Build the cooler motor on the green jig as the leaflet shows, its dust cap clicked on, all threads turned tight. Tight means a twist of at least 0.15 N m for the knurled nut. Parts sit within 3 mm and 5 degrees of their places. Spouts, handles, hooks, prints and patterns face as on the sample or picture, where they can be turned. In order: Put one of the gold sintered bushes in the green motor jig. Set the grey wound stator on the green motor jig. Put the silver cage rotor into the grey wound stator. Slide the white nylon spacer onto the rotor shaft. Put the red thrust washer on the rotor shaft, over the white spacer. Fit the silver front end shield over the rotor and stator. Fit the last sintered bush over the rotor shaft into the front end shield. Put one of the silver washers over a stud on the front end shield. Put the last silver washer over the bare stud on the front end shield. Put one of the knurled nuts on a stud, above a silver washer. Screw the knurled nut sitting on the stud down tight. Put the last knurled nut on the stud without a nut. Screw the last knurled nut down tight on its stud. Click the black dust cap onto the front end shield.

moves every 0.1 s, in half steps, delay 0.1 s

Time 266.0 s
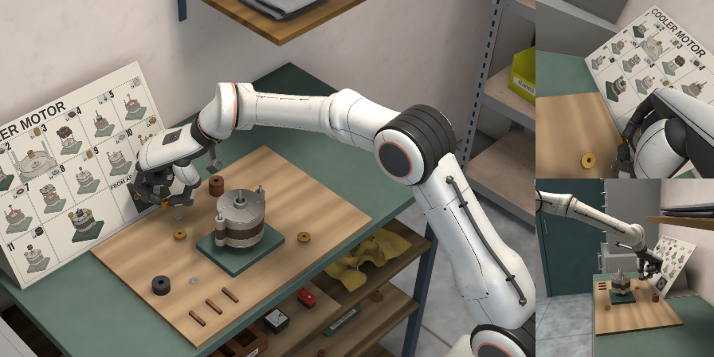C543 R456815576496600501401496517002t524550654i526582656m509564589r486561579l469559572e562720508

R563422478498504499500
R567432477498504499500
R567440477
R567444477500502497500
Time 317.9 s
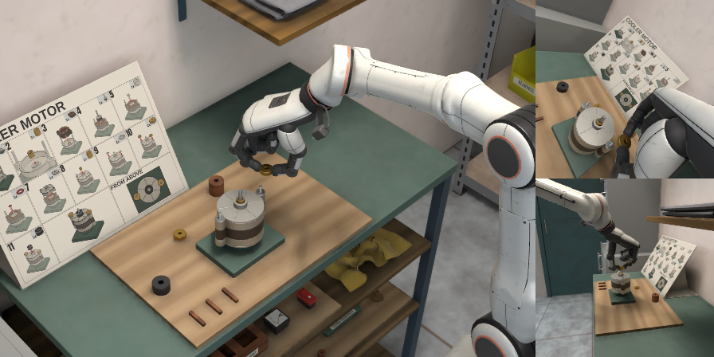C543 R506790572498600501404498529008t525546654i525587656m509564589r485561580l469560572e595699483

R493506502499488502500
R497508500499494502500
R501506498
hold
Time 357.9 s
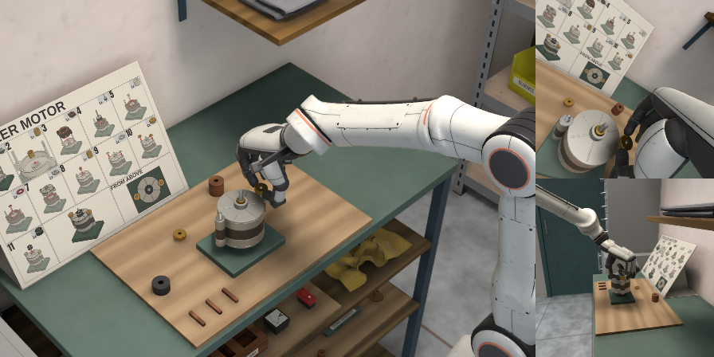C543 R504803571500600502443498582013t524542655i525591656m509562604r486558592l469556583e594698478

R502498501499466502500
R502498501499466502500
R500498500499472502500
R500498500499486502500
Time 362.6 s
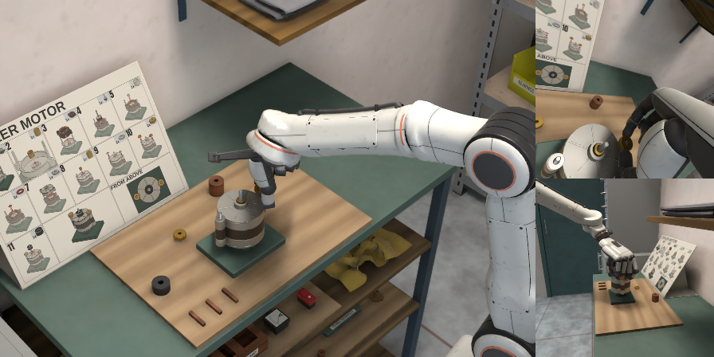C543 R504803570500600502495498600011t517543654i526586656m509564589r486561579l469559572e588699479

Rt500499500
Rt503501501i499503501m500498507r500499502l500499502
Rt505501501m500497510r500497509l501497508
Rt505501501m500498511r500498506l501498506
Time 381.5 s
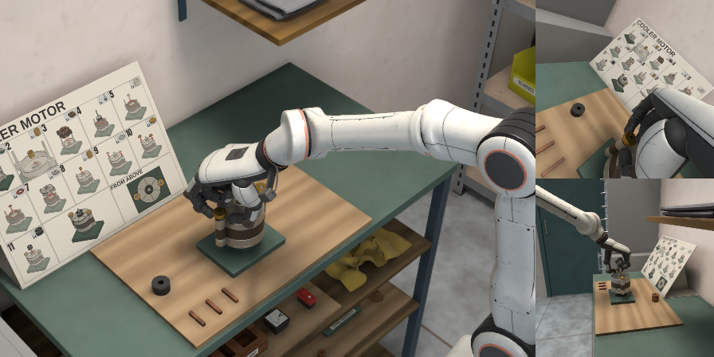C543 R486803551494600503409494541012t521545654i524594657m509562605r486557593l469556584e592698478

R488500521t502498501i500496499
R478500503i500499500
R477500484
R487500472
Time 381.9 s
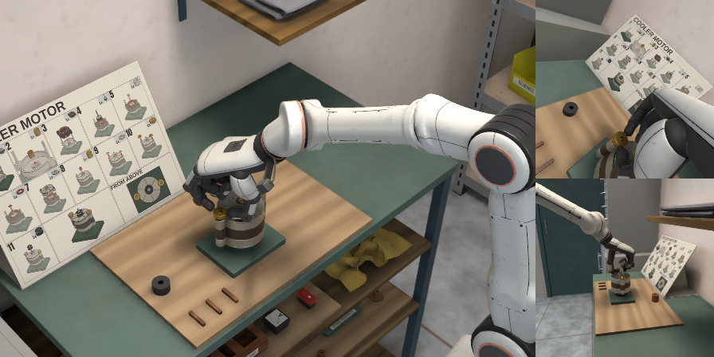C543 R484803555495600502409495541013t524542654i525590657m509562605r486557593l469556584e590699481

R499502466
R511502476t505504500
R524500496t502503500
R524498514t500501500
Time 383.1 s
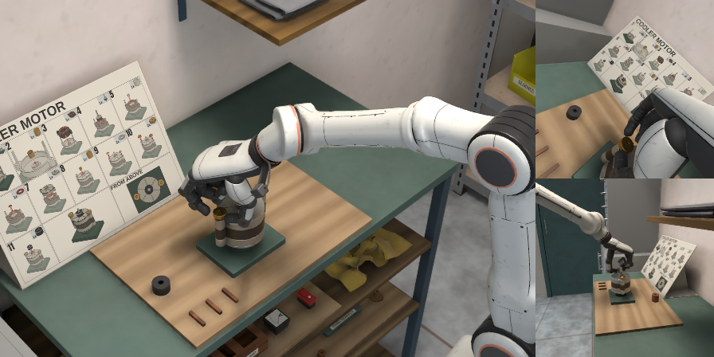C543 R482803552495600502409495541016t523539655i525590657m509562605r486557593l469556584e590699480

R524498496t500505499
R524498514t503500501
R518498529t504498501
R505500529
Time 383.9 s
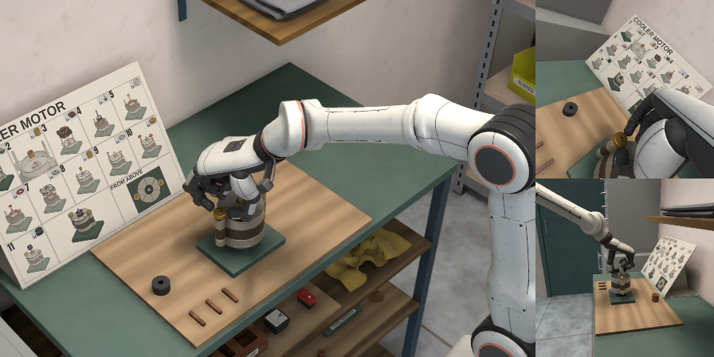C543 R484803556495600502409495541013t524542654i525590656m509562605r486557593l469556584e589699481

R499502466t504503500
R513502477t503505500
R525500497
R526496515t500501500
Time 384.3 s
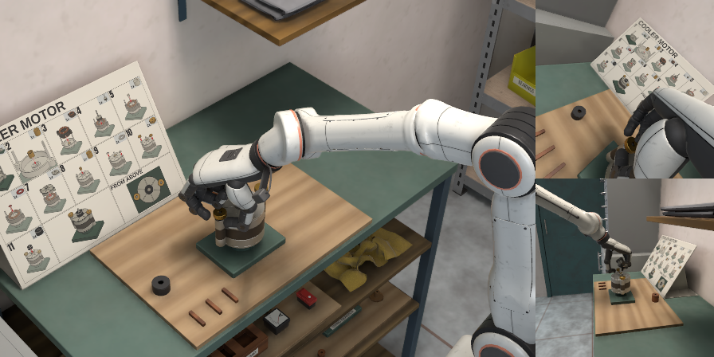C543 R483804550495600502409494541013t525542655i525590656m509562605r486557593l469556584e591699479

R516498528t499500500
R503500528
R489500524
R480500512t493501500i500497500
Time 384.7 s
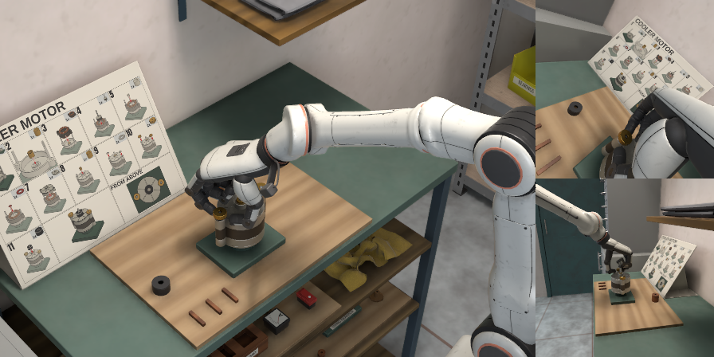C543 R486803553495600502409494541014t529542655i524593657m509562605r486557593l469556584e591699480

R478500495t491503499i500499500
R488500483t491505499
R500500474t493507498
R508500486
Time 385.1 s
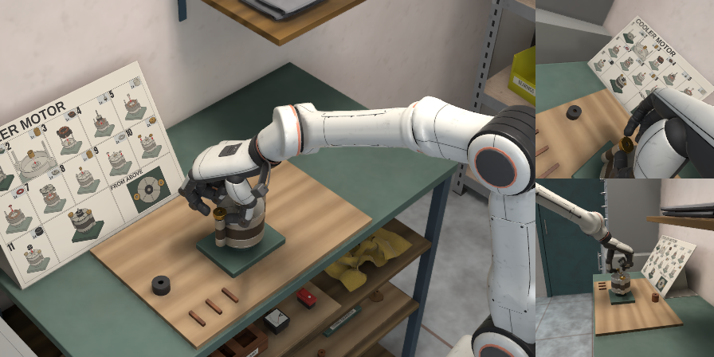C543 R482803552495600502409495541016t523539656i525590657m509562605r486557593l469556584e590699480

R511498509t500505499
R511498519t501503499
Rt501502499
hold
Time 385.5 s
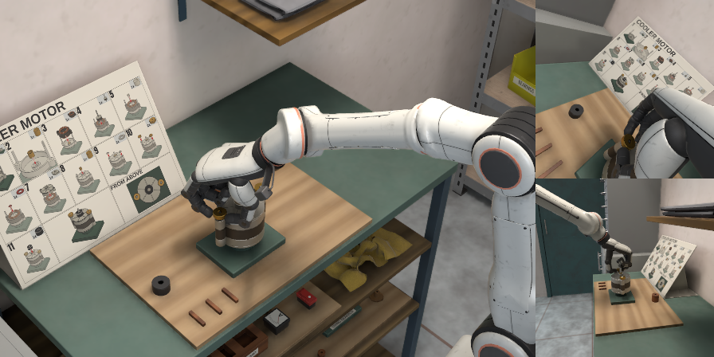C543 R484803552495600502409494541010t524545654i525590657m509562605r486557593l469556584e591699479

Rt498500500
hold
R501496506
R501496508t497499500
R497496500
R492496488
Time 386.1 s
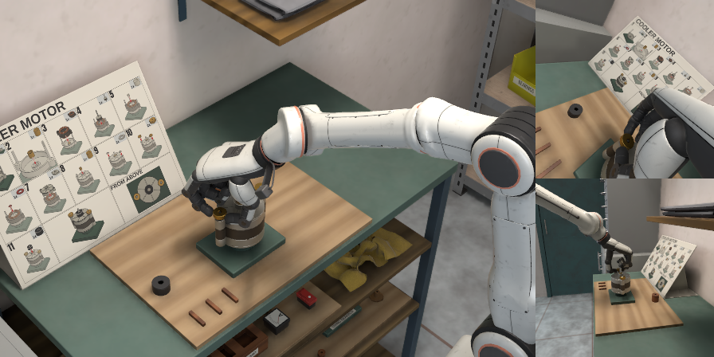C543 R484803552495600502409494541011t526544654i525590657m509562605r486557593l469556584e591699480

R500496487t497500500
R517496498
R523498513t501500500
R517500526t502500500
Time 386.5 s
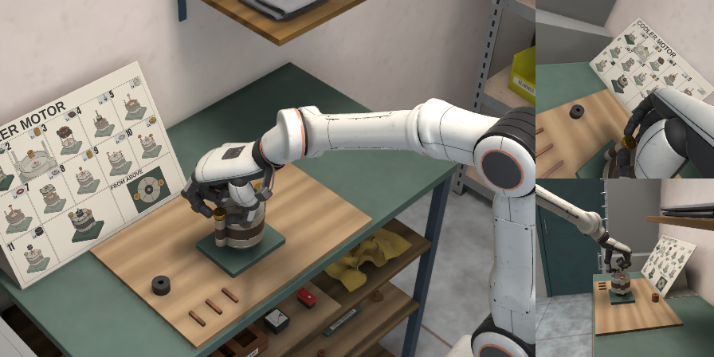C543 R485803551495600503409494541012t522543654i525591657m509562605r486557593l469556584e592698478

R503500528
R487500520
R478500503t501500500
R477500484
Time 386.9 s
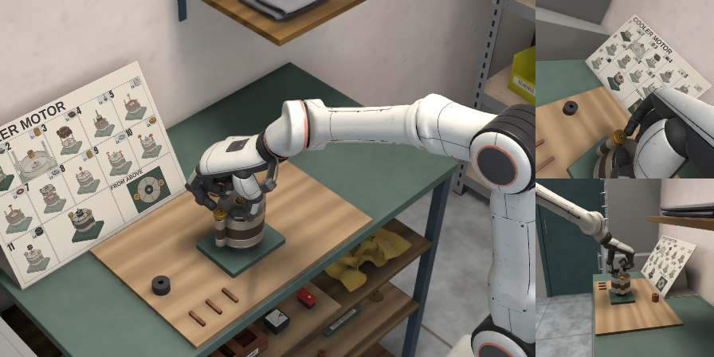C543 R485803556495600502409494541012t524543654i525591657m509562605r486557593l469556584e590699481

R487498472
R499500466t504503500
R513500474t505505500
R523500493t504506499
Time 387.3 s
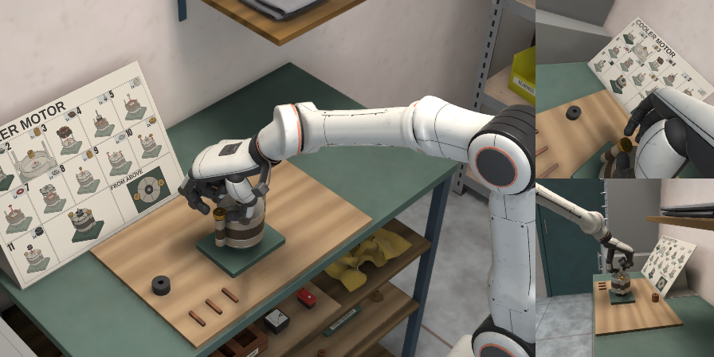C543 R482803552495600502409494540016t522539655i525591657m509562605r486557593l469556584e590699480

R524498514t501502500
R516500528t499500500
R505500529
R488500521t499499500
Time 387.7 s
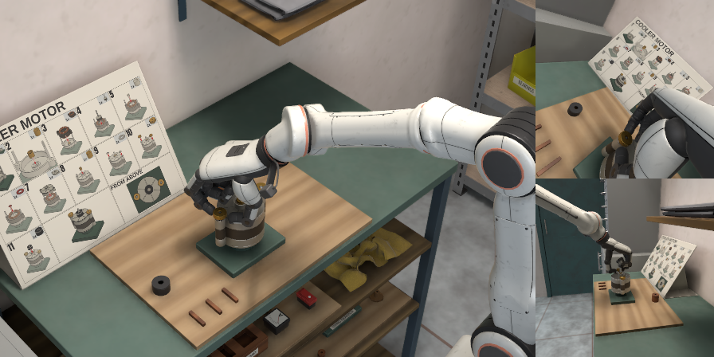C543 R486803554495600503409494541012t525544655i524592657m509562605r486557593l469556584e591699479

R478498503t499499500
R477500484
R487500472t501500500
R499500466
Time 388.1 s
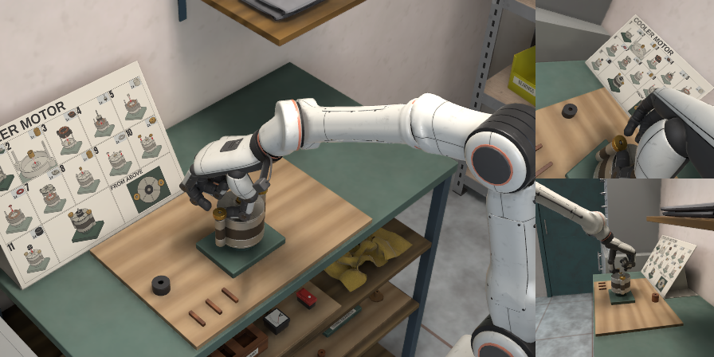C543 R483803555495600502409495540015t521540655i525591657m509562605r486557593l469556584e589699481

R513500474t505505500
R523500493t504505499
R524498514t501502500
R516500528
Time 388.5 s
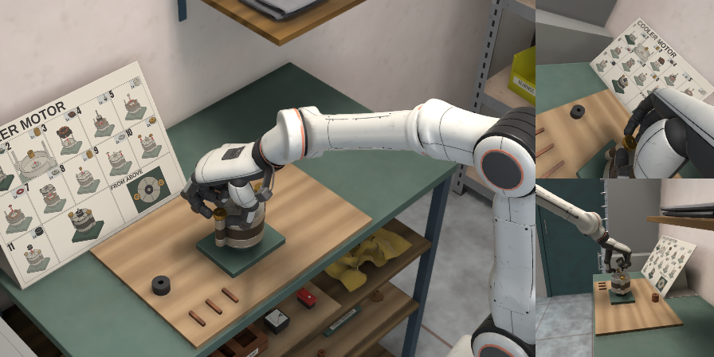C543 R484803551495600503409494541012t525543655i525591657m509562605r486557593l469556584e592698478

R503500528t499499500
R489500520
R478498503
R477498484
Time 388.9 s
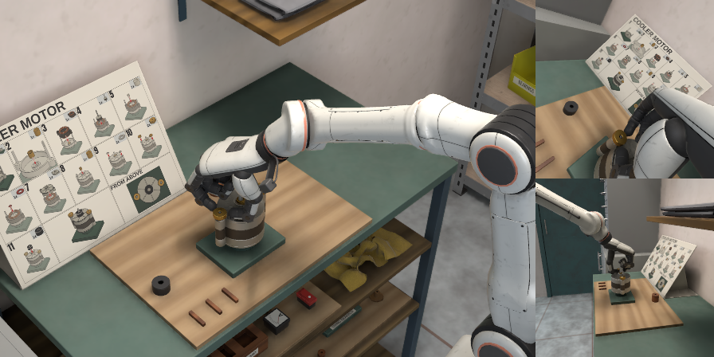C543 R485803556495600502409494541012t525543654i525591657m509562605r486557593l469556584e590699481

R487498472
R499500466
R511500476t504506499
R524500496
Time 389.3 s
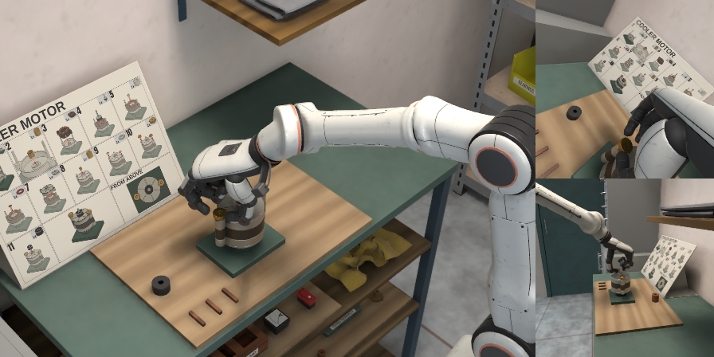C543 R482803552495600502409494540015t523540655i525591657m509562605r486557593l469556584e590699480

R526498515t501501500
R517500526t500499500
R503500528
R487500520t499499500
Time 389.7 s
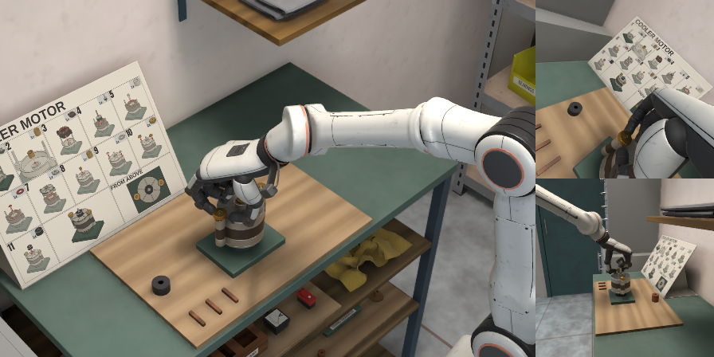C543 R486803554495600503409494541012t525543654i524592657m509562605r486557593l469556584e592699479

R478498503
R477498484
R487498472
R499500466t504504500
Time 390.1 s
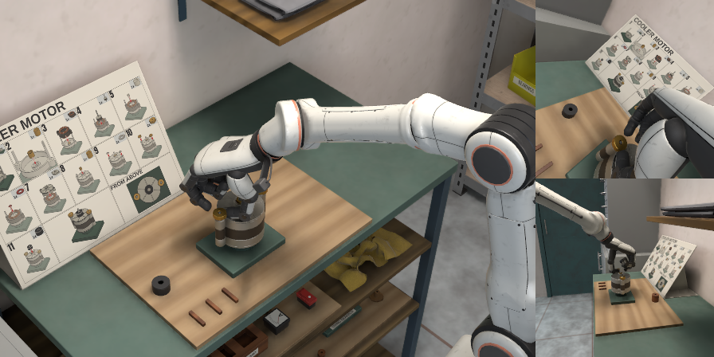C543 R483803555495600502409495540016t521539655i525591657m509562605r486557593l469556584e589699481

R513500474t506506500
R525500494t504505500
R524498514t501501500
R516500528t499499500i500499500
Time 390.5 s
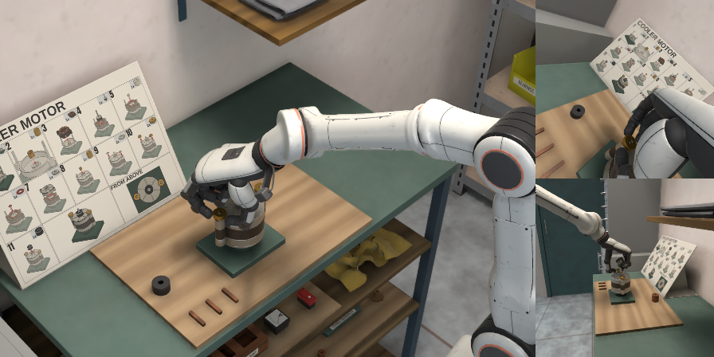C543 R484803551495600502409494541012t525543655i525591657m509562605r486557593l469556584e592698478

R503500528
R488500521i500498499
R478498503t499499500i500499499
R477500484
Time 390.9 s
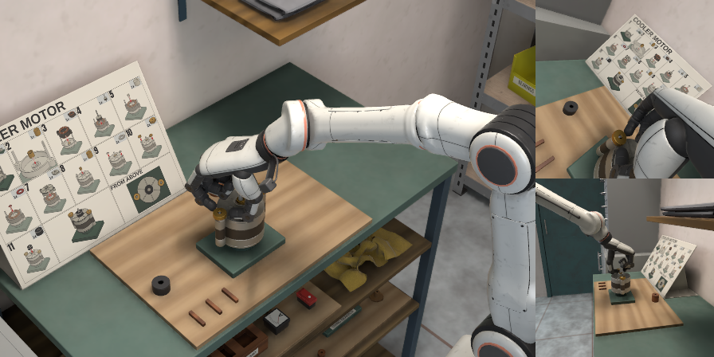C543 R485803556495600502409494541012t525543655i525591657m509562605r486557593l469556584e590699481

R487500472
R500500464
R511500473t505505499
R523500493t504505499
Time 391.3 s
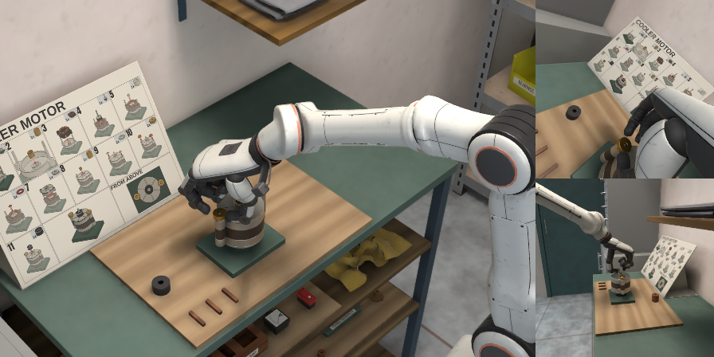C543 R483803552495600502409494540016t522539655i525590656m509562605r486557593l469556584e590699480

R526498515t501502500
R518498529t500500501
R503500528
R488500521
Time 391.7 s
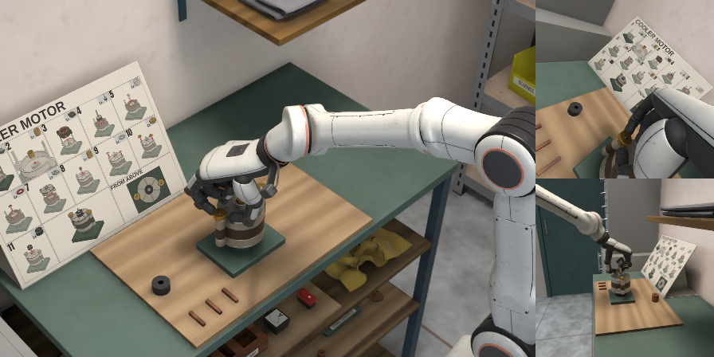C543 R486803554495600503409494541012t525544655i524592657m509562605r486557593l469556584e592699479

R478500503t499499500
R477500484
R487500472
R500500464
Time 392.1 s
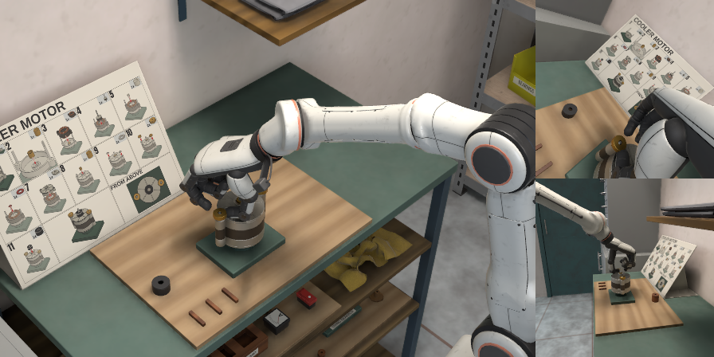C543 R483803555495600502409495541015t521540655i525591656m509562605r486557593l469556584e589699482

R511500473t505505499
R522500492t505505499
R524498514t502502500
R518498529t500500501
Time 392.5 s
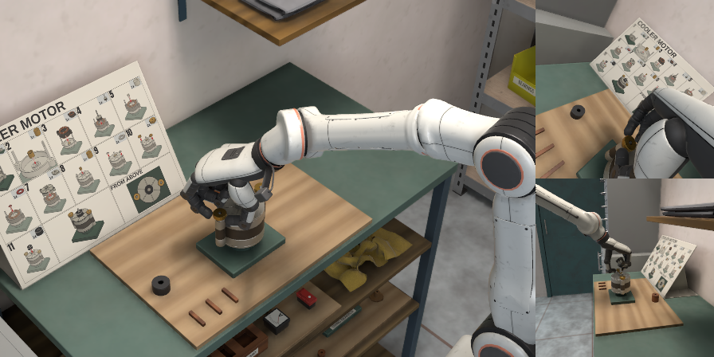C543 R484803551495600503409494541012t525543654i525591656m509562605r486557593l469556584e592699478

R502500530i500498500
R487500520t499499500i500498500
R479500501t499499500
R478500483
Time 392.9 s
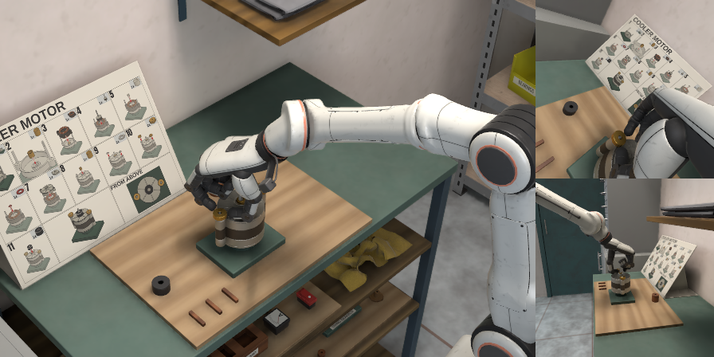C543 R485803556495600502409494541012t525543655i524591657m509562605r486557593l469556584e590699481

R487500472
R499500466
R511500476t504505499
R522500495t503505499
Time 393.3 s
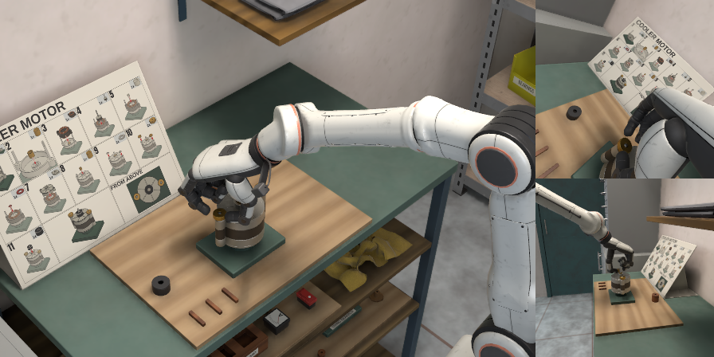C543 R483803552495600502409494540015t522540655i525590657m509562605r486557593l469556584e590699480

R526498515t501501500
R519500528
R504500521
R489500501t499499500i500498499
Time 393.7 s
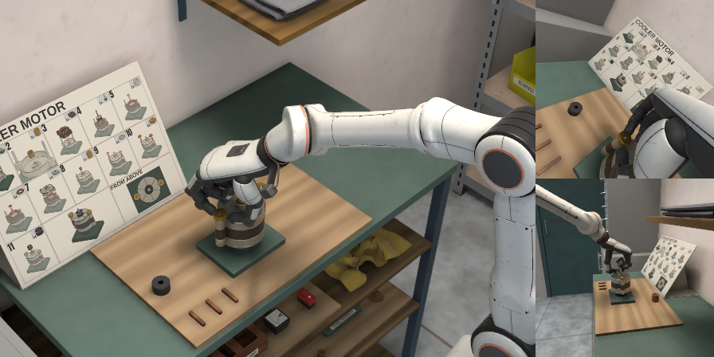C543 R486803554495600503409494541012t525544654i524592657m509562605r486557593l469556584e592699479

R485498490
R493498492
hold
hold
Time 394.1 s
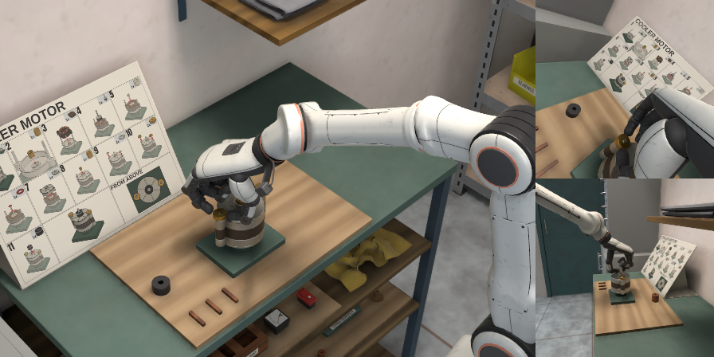C543 R484803554495600502409494541013t523542654i525590657m509562605r486557593l469556584e590699480

hold
R501500496t501501500
R497500490
R495500481t502501501
R493500477
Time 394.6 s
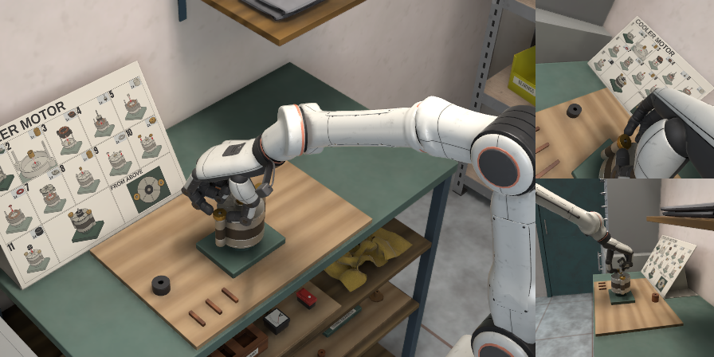C543 R484803553495600502409494541012t523542654i525590656m509562605r486557593l469556584e591699480

R507500488t501500500
R522498505
R522498520
R512498530t499500500i500499500
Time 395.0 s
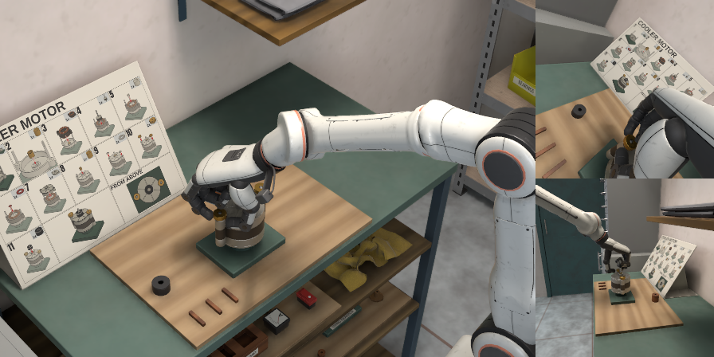C543 R485803550495600502409494541012t525543655i524591657m509562605r486557593l469556584e592698478

R498500529
R485500522i500497499
R478498505t493502499i500499499
R479500488t492504499
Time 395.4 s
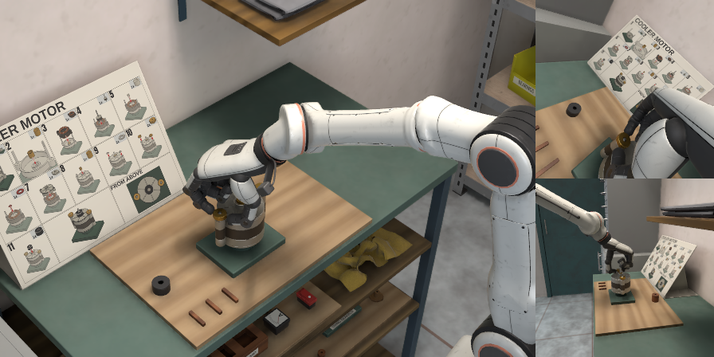C543 R484803554495600502409495541015t530540656i524591657m509562605r486557593l469556584e590699480

R492500478t493506498
R506498477t497507498
R518498486t500507498
R524498501t502504499
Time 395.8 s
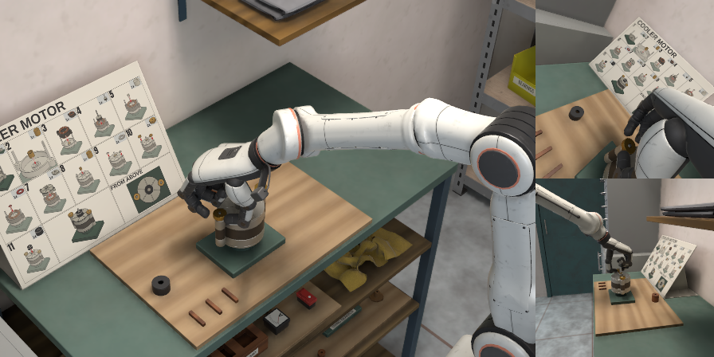C543 R483803550495600502409494541013t520542655i525591656m509562605r486557593l469556584e591699479

R522500520t503499500
R514500531t503497501
R498500529
R484500518i500497500
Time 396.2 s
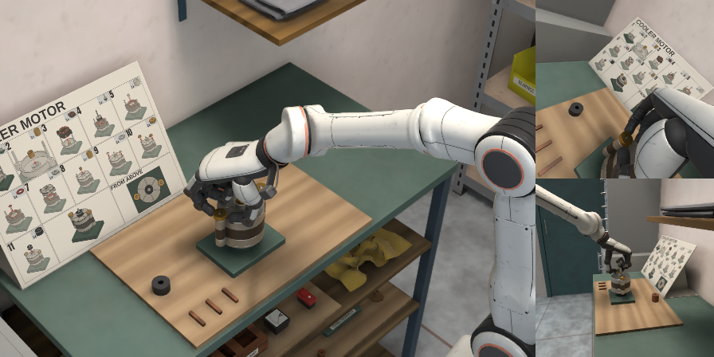C543 R486803553495600503409494540012t524544654i524593657m509562605r486557593l469556584e592699479

R477500494i500499500
R480500477
R491500470
R502502468t506505500
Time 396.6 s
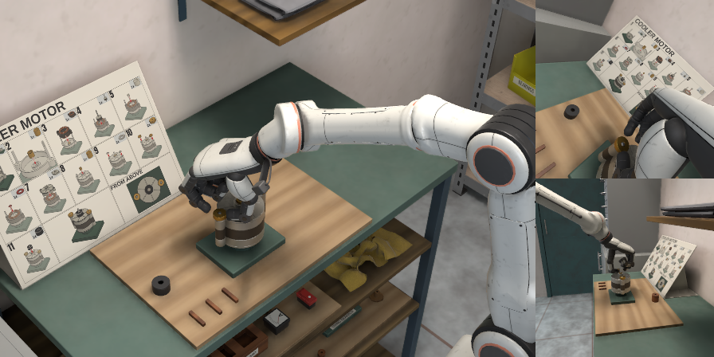C543 R482803554495600502409494541016t520539655i525591657m509562605r486557593l469556584e589699481

R507502488t507506500
R512498514500498500500t502503500
R510498516500486500500t499500500
R505498507498474499500
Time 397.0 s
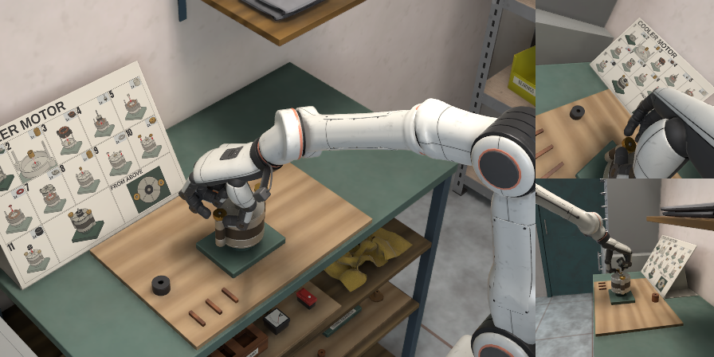C543 R483803551495600502409494540011t526544655i525591657m509562605r486557593l469556584e590699480

R500498503498470499500t498499499
R500498503498468499500
R502498504501468498500t496499499
R502496507501468498500
